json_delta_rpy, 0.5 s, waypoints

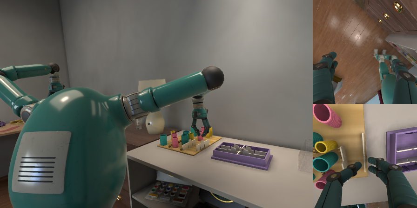R 370 -510 95, -3 -6 -100, -57 -82 6, 14, tips 0 -16 146, 12 15 147, -12 15 147. L 376 379 300, 0 0 -100, 0 -100 0, 126, tips 0 75 145, 12 -74 147, -12 -74 147. Base. Camera -668 -456 404, 98 18 -12, 17 -98 -7

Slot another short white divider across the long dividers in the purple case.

{"right": {"position": {"x": 0.4, "y": -2.0, "z": -29.4}, "rotation": {"roll": 0.4, "pitch": 0.3, "yaw": 0.0}, "thumb": {"thumb_x": 0.0, "thumb_y": -0.1, "thumb_z": 0.0}, "index": {"index_x": 0.0, "index_y": 0.1, "index_z": 0.0}, "middle": {"middle_x": 0.0, "middle_y": -0.7, "middle_z": 0.0}}, "left": {"position": {"x": 0.1, "y": 0.0, "z": 0.0}}, "base": {"forward": -0.1, "left": 0.0, "turn_left": 0.0}}
